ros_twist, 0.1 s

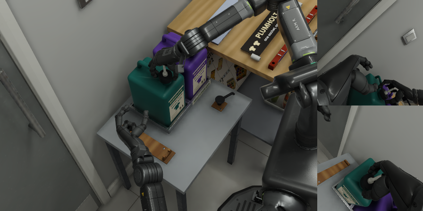R 556 -227 270, 2 1 -100, 99 10 2, 57, tips 15 10 125, 24 83 126, 6 82 125, -10 40 66, -22 39 59. L 561 -14 330, 13 -99 0, -99 -13 0, 50, tips 15 -14 124, 24 -79 126, 6 -80 126, -10 -40 66, -21 -39 60. Base. Camera 127 541 1397, 29 -47 -83, -91 -41 -8

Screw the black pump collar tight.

right_twist: {linear: {x: 0.007, y: 0.003, z: -0.002}, angular: {x: -0.03, y: -0.03, z: 1.30}}
right_gripper: {position: 0.058}
right_thumb: {thumb_x: 0.000, thumb_y: 0.000, thumb_z: 0.000}
right_index: {index_x: 0.000, index_y: 0.000, index_z: 0.000}
right_middle: {middle_x: 0.000, middle_y: 0.000, middle_z: 0.000}
right_ring: {ring_x: 0.000, ring_y: 0.000, ring_z: 0.000}
right_little: {little_x: 0.000, little_y: 0.000, little_z: 0.000}
left_twist: {linear: {x: 0.000, y: 0.000, z: 0.000}, angular: {x: 0.00, y: 0.00, z: 0.00}}
left_gripper: {position: 0.050}
left_thumb: {thumb_x: 0.000, thumb_y: 0.000, thumb_z: 0.000}
left_index: {index_x: 0.000, index_y: 0.000, index_z: 0.000}
left_middle: {middle_x: 0.000, middle_y: 0.000, middle_z: 0.000}
left_ring: {ring_x: 0.000, ring_y: 0.000, ring_z: 0.000}
left_little: {little_x: 0.000, little_y: 0.000, little_z: 0.000}
cmd_vel: {linear: {x: 0.000, y: 0.000}, angular: {z: 0.00}}
